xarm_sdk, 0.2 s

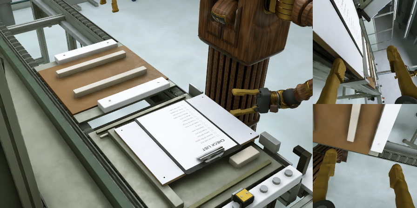R 457 -400 1172, 0 0 -100, 0 -100 0, 100. L 336 301 1002, 87 -49 -4, 3 -2 100, 81. Camera 1177 1018 1784, -46 -66 -59, -82 57 0
right.set_servo_cartesian([456.9, -399.9, 1171.8, 180.0, 0.0, 0.0])
right.set_gripper_position(847)
left.set_servo_cartesian([336.2, 301.1, 1002.0, 92.1, -0.1, 60.4])
left.set_gripper_position(685)

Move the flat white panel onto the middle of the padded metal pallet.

right.set_servo_cartesian([457.2, -400.0, 1171.7, 179.9, -0.1, 0.0])
left.set_servo_cartesian([361.9, 299.7, 1004.2, 92.0, -0.1, 60.3])
left.set_gripper_position(681)
